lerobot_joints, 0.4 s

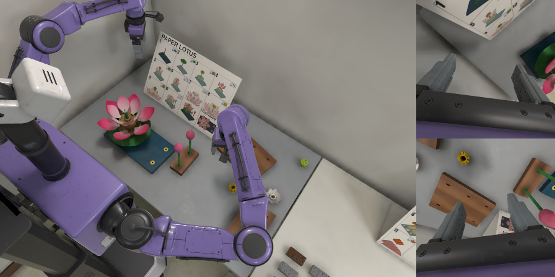R joints 96 66 99 114 -40 -122 58, 461 -264 212, 6 4 -100, -55 83 0, 70. L joints 136 11 12 60 11 -94 159, 620 276 259, 0 0 -100, -80 -59 0, 94. Torso joints 646. Base. Camera -4 -458 1085, 46 26 -85, 59 -80 7
{"right_j1.pos": 96.4, "right_j2.pos": 65.9, "right_j3.pos": 99.2, "right_j4.pos": 114.0, "right_j5.pos": -40.4, "right_j6.pos": -122.4, "right_j7.pos": 57.8, "right_grip.pos": 74, "left_j1.pos": 136.4, "left_j2.pos": 11.1, "left_j3.pos": 12.1, "left_j4.pos": 60.2, "left_j5.pos": 11.5, "left_j6.pos": -93.6, "left_j7.pos": 159.3, "left_grip.pos": 100, "t1.pos": 646.4, "forward.pos": 0.0, "left.pos": 0.0, "turn_left.pos": 0.0}

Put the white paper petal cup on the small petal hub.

{"right_j1.pos": 92.3, "right_j2.pos": 74.9, "right_j3.pos": 94.2, "right_j4.pos": 100.4, "right_j5.pos": -50.2, "right_j6.pos": -116.4, "right_j7.pos": 57.2, "right_grip.pos": 74, "left_j1.pos": 136.3, "left_j2.pos": 11.1, "left_j3.pos": 12.0, "left_j4.pos": 60.4, "left_j5.pos": 11.3, "left_j6.pos": -93.3, "left_j7.pos": 159.2, "left_grip.pos": 100, "t1.pos": 647.8, "forward.pos": -0.1, "left.pos": 0.0, "turn_left.pos": 0.0}
